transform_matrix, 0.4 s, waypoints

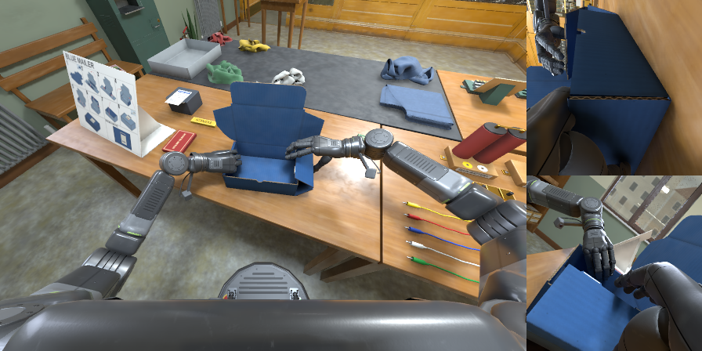R 460 -132 83, 8 56 -83, 12 82 56, 96, tips 15 -10 124, 21 105 124, 4 107 125, -13 107 122, -28 102 104. L 499 105 27, 67 -26 -70, 20 96 -17, 6, tips 12 -24 124, 21 -44 123, 5 -45 125, -12 -47 121, -27 -51 109. Base. Head 0 53. Camera 83 -2 549, 57 0 -82, 0 -100 0
right matrix: -0.989 0.124 0.078 0.460 0.147 0.817 0.558 -0.132 0.006 0.563 -0.826 0.083; gripper: 0.096; thumb: 0.015 -0.010 0.124; index: 0.021 0.105 0.124; middle: 0.004 0.107 0.125; ring: -0.013 0.107 0.122; little: -0.028 0.102 0.104
left matrix: -0.718 0.201 0.666 0.499 0.025 0.964 -0.263 0.105 -0.695 -0.172 -0.698 0.027; gripper: 0.006; thumb: 0.012 -0.024 0.124; index: 0.021 -0.044 0.123; middle: 0.005 -0.045 0.125; ring: -0.012 -0.047 0.121; little: -0.027 -0.051 0.109
base: 0.000 0.000 0.000
head: 0.002 0.919

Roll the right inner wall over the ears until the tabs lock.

right matrix: -0.991 0.107 0.086 0.467 0.137 0.745 0.653 -0.119 0.005 0.659 -0.752 0.098; thumb: 0.015 -0.011 0.124; index: 0.021 0.105 0.125; little: -0.028 0.104 0.102
left matrix: -0.695 0.214 0.686 0.499 0.025 0.961 -0.275 0.105 -0.718 -0.174 -0.674 0.012; gripper: 0.000; thumb: 0.016 -0.032 0.122; index: 0.020 -0.039 0.121; middle: 0.005 -0.042 0.123; ring: -0.012 -0.045 0.121; little: -0.027 -0.050 0.109
head: 0.004 0.917
